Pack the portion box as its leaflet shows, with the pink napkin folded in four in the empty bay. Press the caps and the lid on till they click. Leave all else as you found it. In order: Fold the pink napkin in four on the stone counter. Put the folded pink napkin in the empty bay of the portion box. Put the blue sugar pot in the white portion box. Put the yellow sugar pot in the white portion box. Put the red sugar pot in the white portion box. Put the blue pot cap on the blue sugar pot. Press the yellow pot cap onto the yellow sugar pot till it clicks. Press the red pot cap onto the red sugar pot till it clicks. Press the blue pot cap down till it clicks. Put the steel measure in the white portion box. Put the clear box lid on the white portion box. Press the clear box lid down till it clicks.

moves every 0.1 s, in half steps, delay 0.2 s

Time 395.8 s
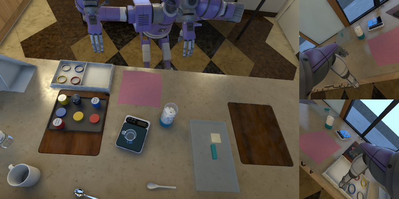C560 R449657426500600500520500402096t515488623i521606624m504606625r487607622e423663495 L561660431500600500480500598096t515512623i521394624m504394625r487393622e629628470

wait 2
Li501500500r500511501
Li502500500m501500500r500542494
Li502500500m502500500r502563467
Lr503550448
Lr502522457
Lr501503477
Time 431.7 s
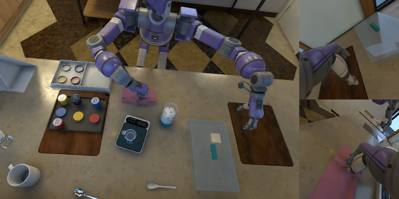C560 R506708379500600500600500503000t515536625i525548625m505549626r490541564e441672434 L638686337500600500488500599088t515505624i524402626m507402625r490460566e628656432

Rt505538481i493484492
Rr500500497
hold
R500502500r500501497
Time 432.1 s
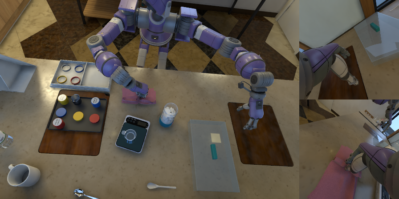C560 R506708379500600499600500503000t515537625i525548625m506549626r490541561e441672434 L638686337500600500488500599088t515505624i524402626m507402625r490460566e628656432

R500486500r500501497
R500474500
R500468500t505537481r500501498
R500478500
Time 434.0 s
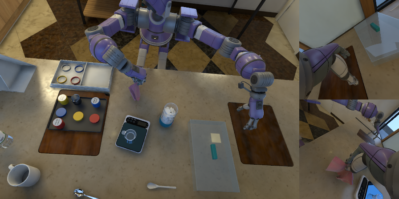C560 R500675380501600500600499503000t514537625i525548625m506549626r490543555e443655434 L638686337500600500488500599088t515505624i524402626m507402625r490460566e628656432

R420492568500504500500e418508560
R420502568502504500500
R422502568502504500500
R426504564502504500500
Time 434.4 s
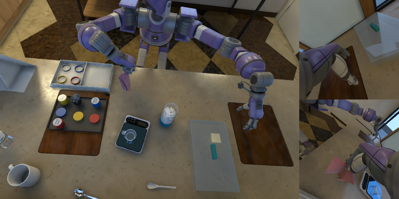C560 R483670394501600499600499500000t514537625i525548625m506549626r490543555e426655447 L638686337500600500488500599088t515505624i524402626m507402625r490460566e628656432

R436502556502504500500
R452502542
R466502530
R482502514
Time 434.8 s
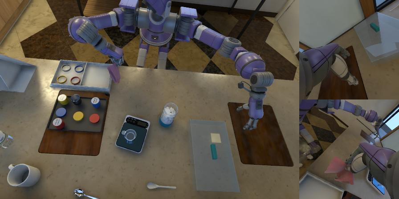C560 R469670406501600500600499497000t514537625i525548625m506549626r490543555e415658459 L638686337500600500488500599088t515505624i524402626m507402625r490460566e628656432

R494500504500502500500
hold
hold
R500500500
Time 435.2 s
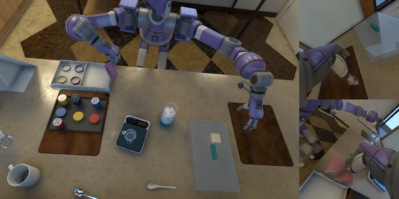C560 R467670407501600500600499496000t514537625i525548625m506549626r490543555e414659461 L638686337500600500488500599088t515505624i524402626m507402625r490460566e628656432

hold
hold
hold
hold
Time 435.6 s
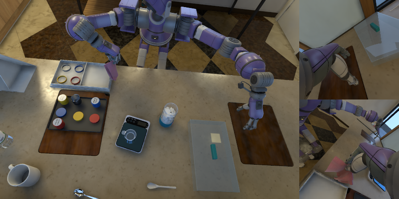C560 R467670407501600500600499496000t514537625i525548625m506549626r490543555e413659461 L638686337500600500488500599088t515505624i524402626m507402625r490460566e628656432

hold
hold
hold
hold
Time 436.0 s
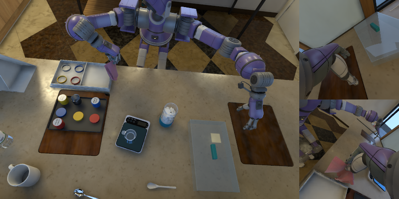C560 R467670407501600500600499496000t514537625i525548625m506549626r490543555e413659461 L638686337500600500488500599088t515505624i524402626m507402625r490460566e628656432

hold
hold
hold
hold
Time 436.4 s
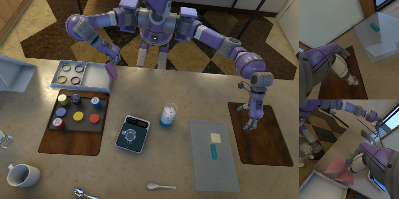C560 R467670407501600500600499496000t514537625i525548625m506549626r490543555e413659461 L638686337500600500488500599088t515505624i524402626m507402625r490460566e628656432

hold
R498502500
R490520500e494504508
R480538502e486510522
R468546502
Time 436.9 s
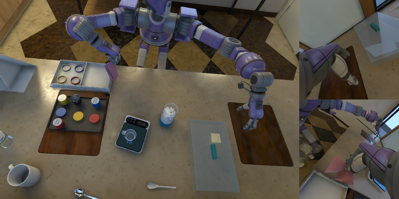C560 R467670407501600500600499496000t514537625i525548625m506549626r490543555e413659461 L638686337500600500488500599088t515505624i524402626m507402625r490460566e628656432

R460544502
R452538502
R448532502
R446532502
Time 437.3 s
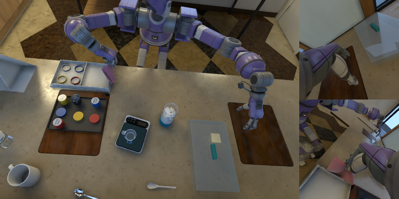C560 R460680408501600500600499496000t514537625i525548625m506549626r490543555e410663467 L638686337500600500488500599088t515505624i524402626m507402625r490460566e628656433

R446536502
R446542502
R448546500
R448548500
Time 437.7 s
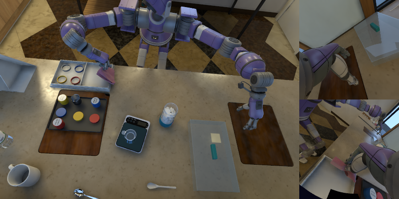C560 R449687408501600500600499496000t514537625i525548625m506549626r490543555e407666472 L638686337500600500488500599088t515505624i524402626m507402625r490460566e628656433

R450548502
R452544502
R454540502
R464532502
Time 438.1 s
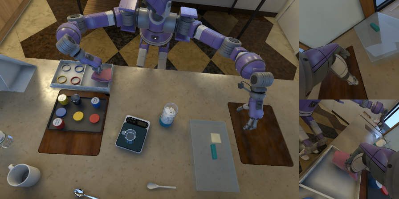C560 R440695408501600500600499496000t514537625i525548625m506549626r490543555e406668475 L638686337500600500488500599088t515505624i524402626m507402625r490460566e628656433

R472526502e496498508
R484514500 Le498494500
hold
hold
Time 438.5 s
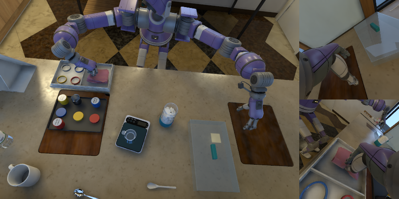C560 R432702409501600500600499496000t514537625i525548625m506549626r490543555e405670477 L638686337500600500488500599088t515505624i524402626m507402625r490460566e628656432

R500502500
Rt505536482m498482489
R500498500t503523490i497496498m499494495r500499503
R500496500t501494499i501517502m501518500r500499505
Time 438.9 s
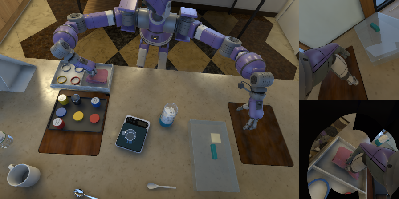C560 R431703409501600500600499496000t514537625i525548625m506549626r490543555e405669477 L638686337500600500488500599088t515505624i524402626m507402625r490460566e628655433

R500496500t501472500i501530501m500531500r500496507
Rt500465501i500535499m501534500r500498507
Rt500476500i499522498m500521499r500499506
R500494500m500508499
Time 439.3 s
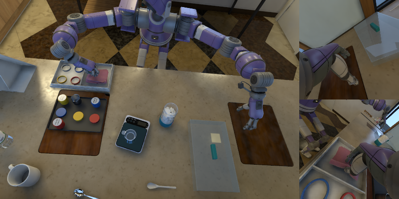C560 R431703409501600500600499496033t515523625i525570627m506572626r490540562e405669477 L638686337500600500488500599088t515505624i524402626m507402625r490460566e628655433

R504470498i499502500
R510444492500502500500
R532436480500518500500
R554446466500536500500
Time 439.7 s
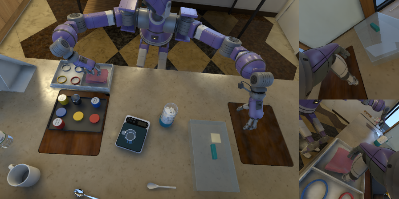C560 R432698408501600500600499496064t515507624i524586625m506586625r490540566e406668476 L638686337500600500488500599088t515505624i524402626m507402625r490460566e628655433

R574466452500550500500t500501500
R586480444500556500500
R594490440500560500500
R594492442500560500500
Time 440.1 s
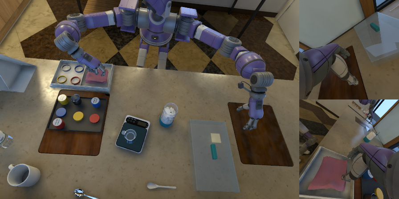C560 R443689401500600500595500470063t515507624i523586625m506586625r490540566e407665473 L638686337500600500488500599088t515505624i524402626m507402625r490460566e628655433

R596492440498562500500e520482462
R594490440498560500500
R590490442498556500500
R580494448498552500500
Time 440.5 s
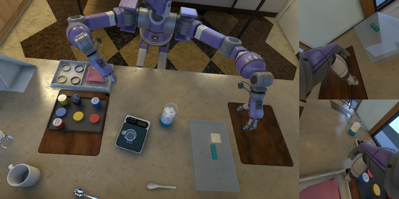C560 R462687389500600500575500433063t515508624i523586625m506586625r490540566e410664466 L638686337500600500488500599088t515505624i524402626m507402625r490460566e628655433

R560496460498540498500
R542496474498528498500
R520498486500514500500
R508500496500506500500
